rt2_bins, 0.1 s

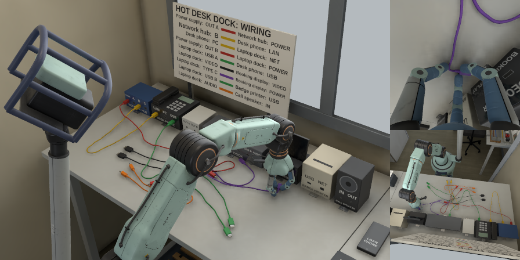R 590 -86 16, 2 -1 -100, 100 0 2, 23, tips 0 -23 148, 17 10 146, -8 14 146. Base. Camera -501 -759 1179, 59 56 -58, 65 -76 -7

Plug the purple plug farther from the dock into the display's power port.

0 128 128 128 128 128 128 253 128 132 126 125 126 129 126 124 128 128 128 128
